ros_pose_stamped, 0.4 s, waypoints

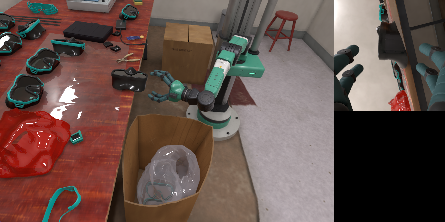R 554 -514 776, -42 -90 -4, 21 -5 -98, 92, tips 19 -54 147, 18 54 147, -18 54 147, -18 -54 147. Camera 1338 -478 1373, -72 3 -70, -3 100 8
pose: {position: {x: 0.5538, y: -0.5144, z: 0.7756}, orientation: {x: -0.231, y: -0.685, z: 0.687, w: 0.078}}
gripper: {position: 0.0924}
thumb: {thumb_x: 0.0186, thumb_y: -0.0543, thumb_z: 0.1465}
index: {index_x: 0.0184, index_y: 0.0541, index_z: 0.1469}
middle: {middle_x: -0.0184, middle_y: 0.0538, middle_z: 0.1467}
ring: {ring_x: -0.0184, ring_y: -0.0542, ring_z: 0.1468}

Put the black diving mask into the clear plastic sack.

pose: {position: {x: 0.5331, y: -0.5643, z: 0.7720}, orientation: {x: -0.227, y: -0.686, z: 0.686, w: 0.082}}
gripper: {position: 0.0926}
index: {index_x: 0.0184, index_y: 0.0544, index_z: 0.1469}
middle: {middle_x: -0.0184, middle_y: 0.0539, middle_z: 0.1467}
ring: {ring_x: -0.0184, ring_y: -0.0545, ring_z: 0.1468}
